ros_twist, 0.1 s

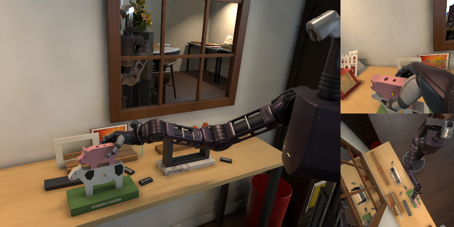R 715 -8 214, 61 56 -57, 69 -73 3, 55, tips 8 6 104, 18 73 106, 4 73 105, -10 77 102, -23 78 91. Base. Camera 346 740 684, 17 -91 -37, -98 -21 6

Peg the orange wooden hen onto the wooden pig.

twist: {linear: {x: -0.072, y: -0.085, z: 0.112}, angular: {x: 0.00, y: 0.00, z: 0.00}}
gripper: {position: 0.054}
thumb: {thumb_x: 0.000, thumb_y: 0.000, thumb_z: 0.000}
index: {index_x: 0.000, index_y: 0.000, index_z: 0.000}
middle: {middle_x: 0.000, middle_y: 0.000, middle_z: 0.000}
ring: {ring_x: 0.000, ring_y: 0.000, ring_z: 0.000}
little: {little_x: 0.000, little_y: 0.000, little_z: 0.000}
cmd_vel: {linear: {x: 0.000, y: 0.000}, angular: {z: 0.00}}
